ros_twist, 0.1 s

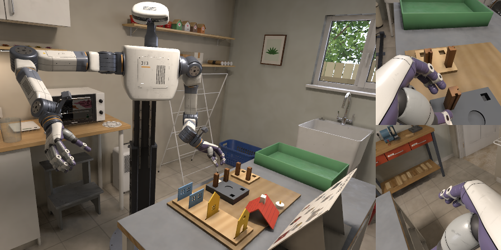R 599 -331 1170, 28 71 -64, 93 -37 0, 96, tips 15 -12 123, 21 106 124, 4 106 125, -13 107 122, -28 104 102. L 362 305 973, 60 29 -74, 44 -90 1, 33, tips 15 -23 125, 24 -70 125, 6 -71 126, -10 -41 61, -22 -40 56. Base. Camera 1392 -275 1515, -89 34 -29, 34 94 7

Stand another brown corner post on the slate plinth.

right_twist: {linear: {x: 0.000, y: 0.000, z: 0.000}, angular: {x: 0.00, y: 0.00, z: 0.00}}
right_gripper: {position: 0.096}
right_thumb: {thumb_x: 0.000, thumb_y: 0.000, thumb_z: 0.000}
right_index: {index_x: 0.000, index_y: 0.000, index_z: 0.000}
right_middle: {middle_x: 0.000, middle_y: 0.000, middle_z: 0.000}
right_ring: {ring_x: 0.000, ring_y: 0.000, ring_z: 0.000}
right_little: {little_x: 0.000, little_y: 0.000, little_z: 0.000}
left_twist: {linear: {x: -0.096, y: 0.199, z: 0.002}, angular: {x: -0.03, y: 0.12, z: -0.01}}
left_gripper: {position: 0.033}
left_thumb: {thumb_x: 0.000, thumb_y: 0.000, thumb_z: 0.000}
left_index: {index_x: 0.000, index_y: 0.000, index_z: 0.000}
left_middle: {middle_x: 0.000, middle_y: 0.000, middle_z: 0.000}
left_ring: {ring_x: 0.000, ring_y: 0.000, ring_z: 0.000}
left_little: {little_x: -0.002, little_y: 0.000, little_z: 0.014}
cmd_vel: {linear: {x: 0.000, y: 0.000}, angular: {z: 0.00}}
